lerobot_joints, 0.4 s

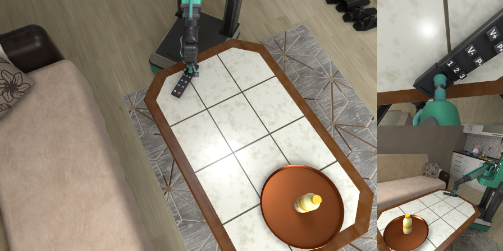R joints -26 57 21 21 0 -58 145, 435 189 594, 0 0 -100, 87 -50 0, 0. Torso joints 562. Camera 1199 592 1985, -32 -18 -93, -46 89 -1
{"j1.pos": -25.6, "j2.pos": 57.1, "j3.pos": 20.9, "j4.pos": 20.9, "j5.pos": 0.5, "j6.pos": -57.9, "j7.pos": 145.0, "grip.pos": 0, "t1.pos": 562.5}

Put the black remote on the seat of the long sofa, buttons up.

{"j1.pos": -25.3, "j2.pos": 59.6, "j3.pos": 14.9, "j4.pos": 14.9, "j5.pos": 0.5, "j6.pos": -60.5, "j7.pos": 144.8, "grip.pos": 0, "t1.pos": 562.4}
